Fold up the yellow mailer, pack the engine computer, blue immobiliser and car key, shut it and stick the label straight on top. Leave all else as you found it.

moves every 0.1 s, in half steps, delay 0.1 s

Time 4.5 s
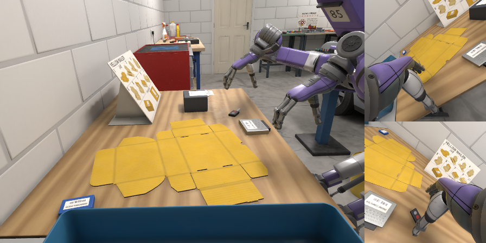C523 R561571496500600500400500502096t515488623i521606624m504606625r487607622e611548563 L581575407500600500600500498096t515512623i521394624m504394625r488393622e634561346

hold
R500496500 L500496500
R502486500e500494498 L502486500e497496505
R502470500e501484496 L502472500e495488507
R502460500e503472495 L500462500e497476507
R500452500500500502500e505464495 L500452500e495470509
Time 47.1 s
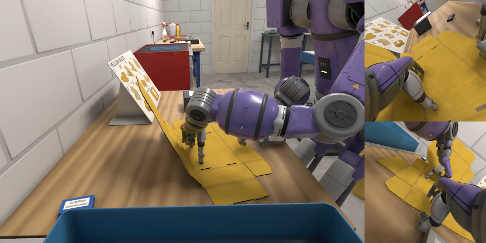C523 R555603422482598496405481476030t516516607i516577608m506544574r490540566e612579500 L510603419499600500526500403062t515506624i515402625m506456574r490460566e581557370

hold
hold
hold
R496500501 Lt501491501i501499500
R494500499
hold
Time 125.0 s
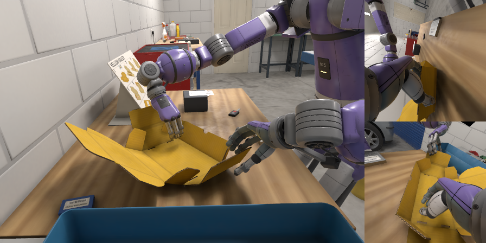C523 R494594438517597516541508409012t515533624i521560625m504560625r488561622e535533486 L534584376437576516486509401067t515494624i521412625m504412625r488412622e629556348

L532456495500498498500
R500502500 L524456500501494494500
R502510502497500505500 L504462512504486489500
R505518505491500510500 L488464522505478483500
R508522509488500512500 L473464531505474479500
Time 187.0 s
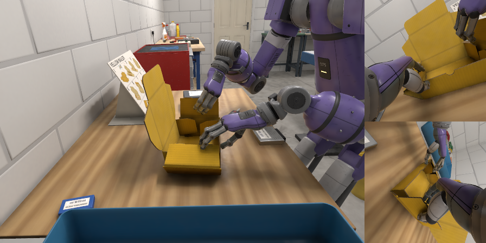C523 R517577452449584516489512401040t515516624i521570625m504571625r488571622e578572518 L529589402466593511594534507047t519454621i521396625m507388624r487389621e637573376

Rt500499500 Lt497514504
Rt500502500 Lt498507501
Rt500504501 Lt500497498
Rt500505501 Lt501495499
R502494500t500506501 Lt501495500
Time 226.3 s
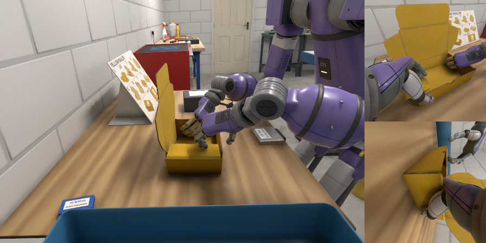C523 R504601451429570509491503400006t513533623i520555624m504553626r487553621e596577514 L524583401505588548598506480056t515488624i521417626m504418625r487426618e613558351

L486498498494518501500r499495503
L483498497494518501500r500494502
L483498497494518499500r500494502
L485498496494516499500r500494501
L485498496494516501500r500494501
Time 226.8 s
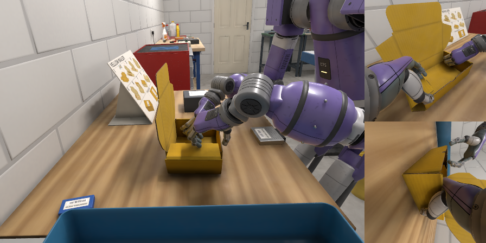C523 R504601451429570509491503400006t513533623i520555624m504553626r487553621e596577514 L520583400513591540593504463055t515488624i521418625m504418625r487423620e605555350

L485498496494516501500r500495501
L486498498494516501500r500496501
hold
L494500501498504498500r500498500
hold
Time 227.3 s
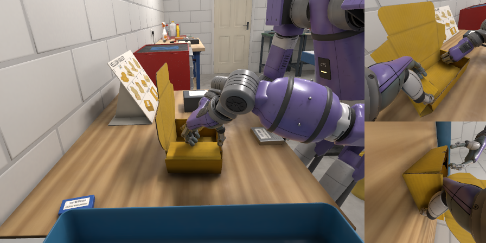C523 R504601451429570509491503400006t513533623i520555624m504553626r487553621e596577514 L517582399516593534587503451055t515488624i521418625m504418625r487417622e599553351

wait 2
Lr500499500
L498502500
hold
L498502500500500500500
Lr500500501
Lr500500501
hold
L494502499498508502500r500500499
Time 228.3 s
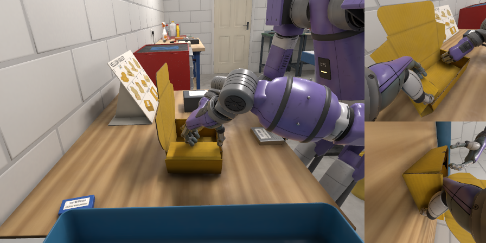C523 R504601451429570509491503400006t513533623i520555624m504553626r487553621e596577514 L517582399517593534587502450055t515488624i521418625m504418625r488417622e599553351

L487502494493522505500
L482502491487532508500
L482502491487536508500r499499500
L482504491488536510500
L482504491488536510500m500499500
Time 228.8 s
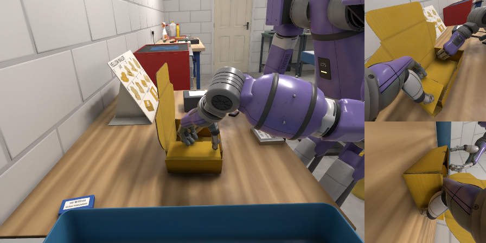C523 R504601451429570509491503400006t513533623i520555624m504553626r487553621e596577514 L514582396518596522573503431055t515488624i521418625m504419625r487417621e592551352

L484504490486536511500
L484502490488536510500r501500500
L484504490490534512500
L484506488493532517500
L486506488497530521500m500498500
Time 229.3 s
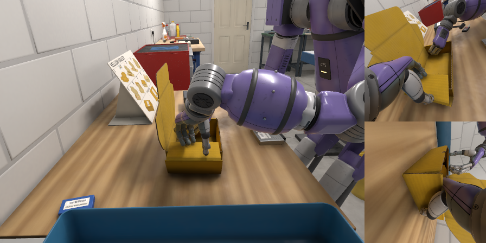C523 R504601451429570509491503400006t513533623i520555624m504553626r487553621e596577514 L510583393513599508549501413055t515488624i521418625m504419625r488417621e584547354

L486508486502530524500m500498501
L484508488502530526500
L486510488502528526500m500501500
L486510488502528526500
L486510488504526526500
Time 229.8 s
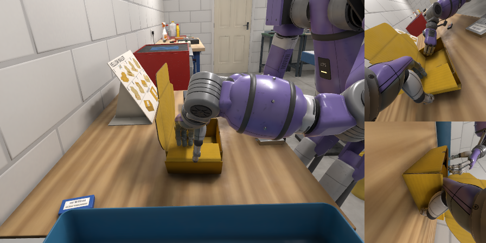C523 R504601451429570509491503400006t513533623i520555624m504553626r487553621e596577514 L506584390493599508523510403056t515488624i521418625m504417626r488417621e583547355

L486508490509520529500
L489508496515512530500i500501500
L490508500519506531500
L490510502520506533500i501501500
L489510506519504531500
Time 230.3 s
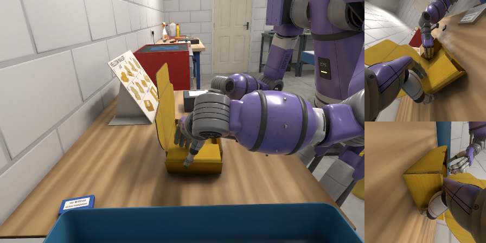C523 R504601451429570509491503400006t513533623i520555624m504553626r487553621e596577514 L502586389466591523502525403055t515488624i521418625m504418625r488417621e587550356

L490510512521500531500
L494510523523498529500
L498510537523492527500
L499510545516490522500
L503512540507492515500i499500500
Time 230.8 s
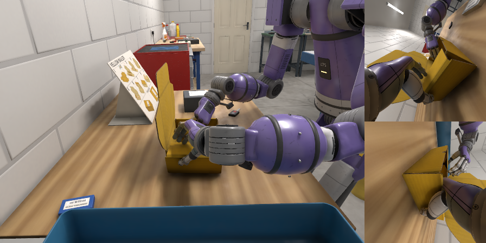C523 R504601451429570508491503400006t513533623i520555624m504553626r487553621e596577514 L500587395444573538495543410055t515488624i522418625m504418625r488417621e593559360

L501512528502496510500
hold
Lt501498500i500501500
Lt502498500
hold
L498504502494500501500t501499500m500505500r500505500
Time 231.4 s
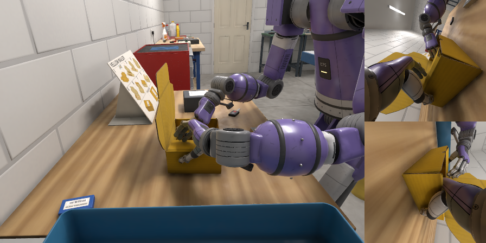C523 R504601451429570509491503400006t513533623i520555624m504553626r487553621e596577514 L500589399438569538495544411057t514489624i521418625m504418625r488417621e598563364

L499508506482500503500i501500500
L497510507474498504500m500505500r500505500
L497512507470498505500m500505500r500505500
L497512505470500505500m500505500
L497514505473500507500i499500500m500505500r500505500
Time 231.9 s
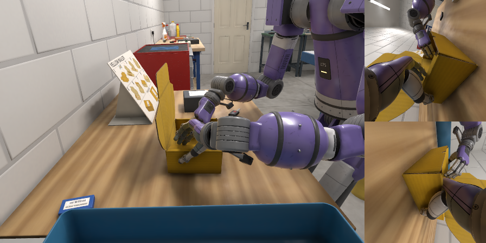C523 R504601451429570509491503400006t513533623i520555624m504553626r487553621e596577514 L500591400435573524494526404052t515489624i522418625m504425625r488425621e599563362

L496514501475498506500m500505500r500504500
L498516498479498506500m500505500r500504500e506496489
L499514496485500507500t500491500i500505500m500502499r500501500
L499512496489500506500
L499512496491500506500
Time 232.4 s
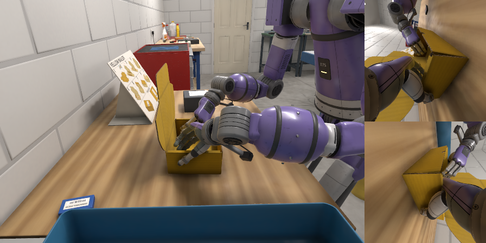C523 R504601451429570509491503400006t513533623i520555624m504553626r487553621e596577514 L499594400431572510494509401047t515487624i521419625m504431625r488430621e600562360

L497512496493500505500t501493500i500505500m500504500r500502500
L497512496495500505500t502492499i500506500
L497510496495500505500t502491498i500507499m500505499r500503500
L497510494t501490498i500507499m500507499r499503500
L497508494t501490498i500507499r499503500
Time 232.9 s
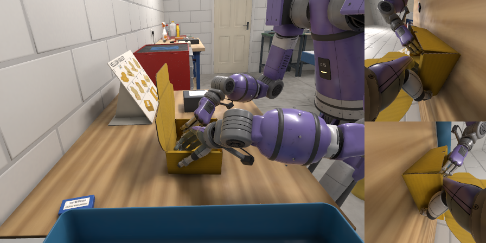C523 R504601451429570509491503400006t513533623i520555624m504553626r487553621e596577514 L499596398427568506494501400034t515478623i521425625m504433625r488432621e602562360

L497508496498498500500t502490498i500506499m500507498r500503500
L497506496496498501500t502489499i500506500m500508498r500503500
L499506496496500499500t503489498i500505499
L497506496t503488498i500506499m501508498r500503500
L498508498498500500500t503488497i500506499m501510497r500504500
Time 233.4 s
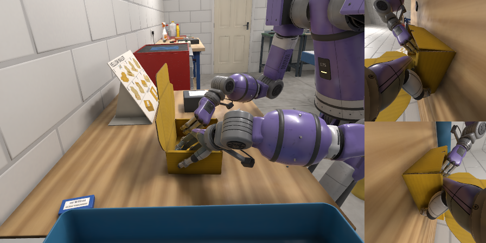C523 R504601451429570509491503400006t513533623i520555624m504553626r487553621e596577514 L499597396427569504494499400020t514470623i521433624m504439625r487436621e602562360

L498508498496500501500t503489497i500506499
L500508498t503488497i500505499m500508497r500503500
L498508498498500498500t503487497i500505499m500509497
L497510496498500498500t503485496i500506498m500510496r500502500
Lt504484495i500507498m501511496r500502500
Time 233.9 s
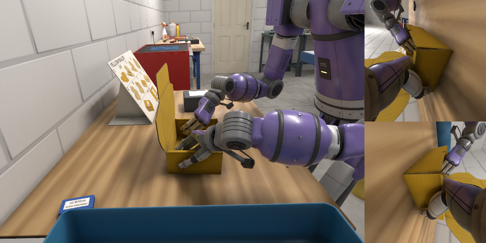C523 R504601451429570509491503400006t513533623i520555624m504553626r487553621e596577514 L499598396427568502494497400011t514466622i521439623m504442625r487441621e602562360

Lt504483495i500508498m501512496r500503500
Lt504482494i500509497m501513495
Lt505481493i500509497
Lt505480492i500508497m501513494r500503500
L498508502t505480492i499508497r501505498
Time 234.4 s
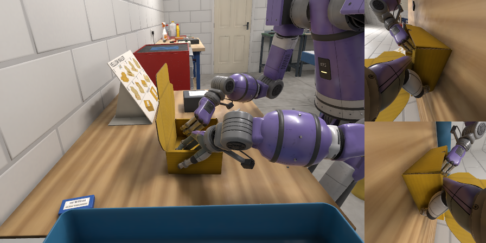C523 R504601451429570509491503400006t513533623i520555624m504553626r487553621e596577514 L499598395427568502494496400004t514464622i521444622m504445625r487444622e602562359

L498510502t505479492m501511496r501505498
L498514500t505477491i499509497m500511496r501505498
L500516500t505482493i500506498m500510496r500503499
L500520500t505485495i500504499m500508496
L498524498500498498500t505488496i500502499
L500526498t505490497i500502500m500508497
L500526498t505491498i500501500
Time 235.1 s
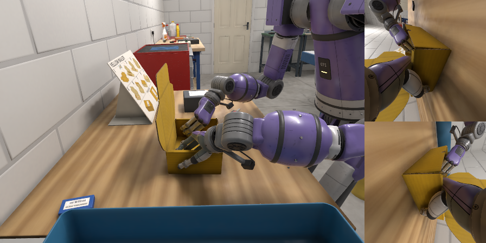C523 R504601451429570509491503400006t513533623i520555624m504553626r487554621e596577514 L499599395426568502494496400005t514464623i520444623m504445625r487445621e602562360

L500524498t506491498m501509497r501502499
L499526496t505492498i500501500
L499526496
L499528494t501490497i500499500m500505498r500501500
L499530494
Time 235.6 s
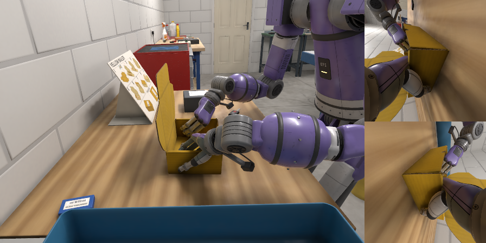C523 R504601451429570509491503400006t513533623i520555624m504553626r487554621e596577514 L499600395427568501494496400006t515465623i520444623m504446625r488445621e602563360

L499532494
L499532496
L499532496t503491497
hold
hold
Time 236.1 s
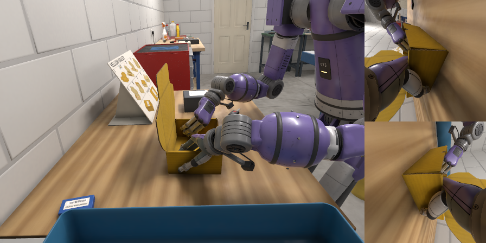C523 R504601451429570509491503400006t513533623i520555624m504553626r487554621e596577514 L499601395428570500495496400006t513465623i520443623m504445626r488445622e601562360

hold
hold
R497516505t502506499m500497499r500499500 L499524496t502496499m500503499r500501500
R495512507501494506500t500501500m500499500r500500501 L499520496t499500500m500501500r500501500
R495510507t500499500i500501500m500501500r500501500 L497514494t500501500i500499500m500499500r500499500
R495508507t500498500i500502500m500502500r500502499 L497510494t500501500i500498500m500498500r500498500
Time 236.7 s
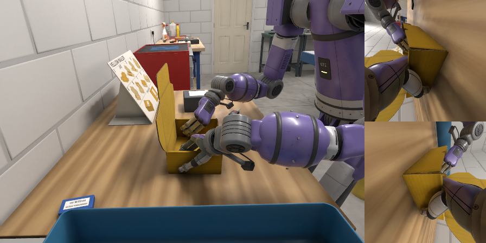C523 R504601451429570509491504400007t513533624i520555624m504554626r487554622e596577514 L499601395429570500495496400007t512466623i520443623m503445626r487445622e601562360

R497506505i500503500m500502499r500503499 L497506496t501502500i500497500m500498499r500497500
R497504505499496504500t500497499i500504500m500503499r500503500 L497502496t501503500i500497500m500498499r500497500
R497500505t501494500i500508501m500511499r500511500 L497498496t501505500i500493501m500491499r500491500
R497498505t502496500m500511500r500511500 L499494496t502505501i500494502m501490500r500491500
Rt502498501i500506501 Lm501493500
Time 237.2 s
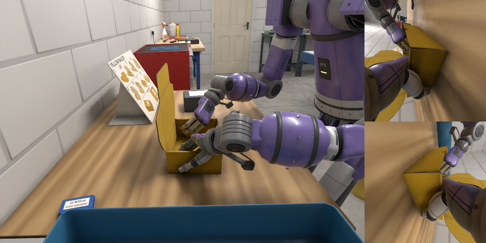C523 R503600452428569509492504400017t513529623i520561624m504560625r487560621e595577515 L499601395428570500495495400016t513470623i520438624m503439625r487439622e602562360

Rr501503500 Li501498501
Ri501502501
Lt501501500
Ri500501500 Li500499500
Rt500493501i500510500m500504500r500501500
Rt499472501i500531498m500520500r499512501
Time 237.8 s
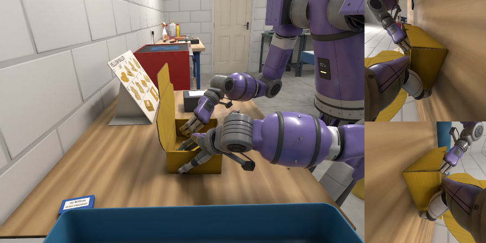C523 R503600452427568508493504400026t515526624i521567625m504568625r488568621e595577516 L499600395427569501495496400026t515474624i521433625m504433625r487433622e602562360

Rt500452493i500549490m500539496r499527500
Rt500451484i500543486m500550487r500544492
Rt500466482i500530484m500541483r501547484
Rt499484488i500515490r501531486
Rt501495495
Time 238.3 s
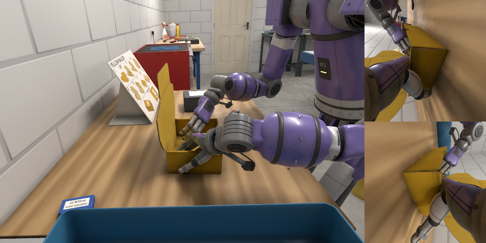C523 R503600452427568508493504400096t515470613i521623612m504622614r487614615e595577516 L499600395427569501495496400026t515474624i521433625m504433625r487433622e602562360

Rt501498497r500506495
R500496502t501503503i500496503m500497503r500498502 L500494500
R500458502t500505505i500494505m500495504r500496504 L500458500
R500416500t500504504i500494505m500495504e479496497 L500420500
R506402499500496500500t500504503i500496504m500495504r500497503e469494495 L502404500502498500500
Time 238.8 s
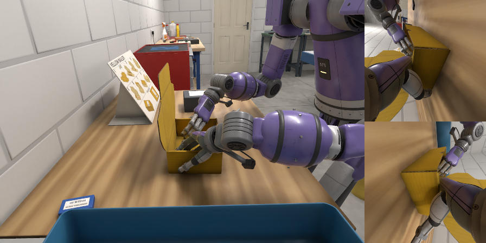C523 R503596452427568508493504400096t515467610i521626610m504627611r488626609e594577516 L499597395427569501495496400026t515474624i521433625m504433625r487433622e602562358

R516410497503490495500t500502501i500499500m501500500e460490501 L508410497503492495500
R536442500510476488500t500508504i500494503m500497501e457486521 L523440494508480488500
R559470498515462483500t500499499i500499500m500499501 L537464492515468479500
R575492498519454479500t500503502i500497502m500498501 L549488490518460475500
R581494497518450477500t500514507i500491504m500495502 L553490487520456472500
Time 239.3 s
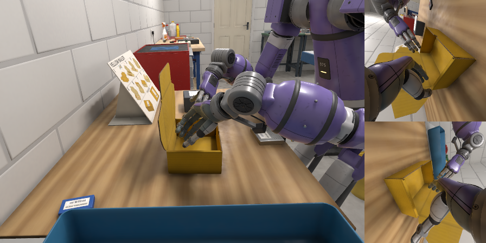C523 R508578452430571502506508400096t515473614i521620614m504623614r488623611e585574519 L503578394431573497505500400026t515474624i521433625m504433625r487433622e604557352

R583498496520448474500t501529511i499483506m500490502 L554494485519454470500
R581500497520448474500t500494497i500505498m500502500e463482506 L552496485519456470500
R578500495520448474500e464486494 L550496486520456472500
R580500493520448474500m500506499e453478500 L552496485520454472500
R580500493520448476500e437464513 L552496483519454470500
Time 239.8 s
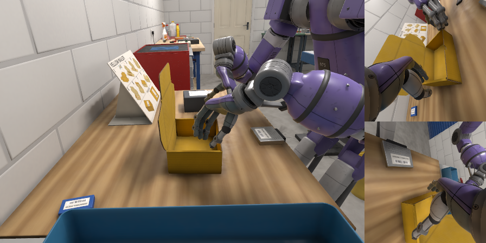C523 R532577450451586487555519419096t515477617i521619616m504621615r488623611e575568524 L519576389458590487548510413026t515474624i521433625m504433625r487433622e614558350

R580500495520448476500e429454514 L552496483519454470500
R580500495520448474500e428448506 L552496483519454470500
R580500493520448472500e432450491 L552496483519454470500e525506506
R580500493520448472500e433452477 L552496481519454470500
R580500491520450474500e437458464 L548498484518458473500
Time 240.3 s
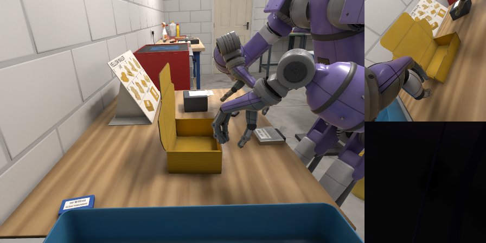C523 R554577448477596487589516457096t515471613i521622614m504622615r488623611e558557525 L534575385488599492582506442026t515474624i521433625m504433625r487433622e621559351

R578506491520452476500e445464452 L533500488511472482500
R569514490519456479500e459474450
R554532493513466482500e483494458
R536552496508478487500
R520574499503488493500
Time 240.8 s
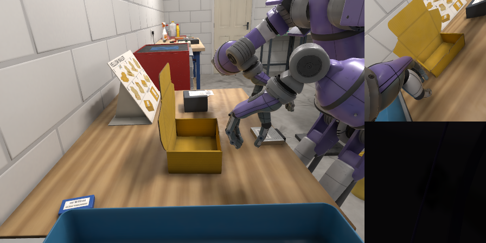C523 R573580447498600498600501497096t515471613i521622614m504622615r488623611e546550515 L541575383501600500592499461026t515474624i521433625m504433625r487433622e625559351

R508578499
R500552500500500500500
R498520500
hold
hold
